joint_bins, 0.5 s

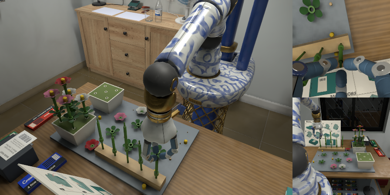R joints -22 48 -25 70 20 66 -51, 627 77 934, 0 0 -100, 68 74 0, 11, tips 0 -15 144, 11 6 143, -11 6 143. Torso joints 522. Base. Camera 968 263 1426, -67 -44 -60, -54 84 -1

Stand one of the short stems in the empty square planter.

129 132 130 131 129 121 127 41 128 128 128 128 129 129 128 129 129 128 128 128 128
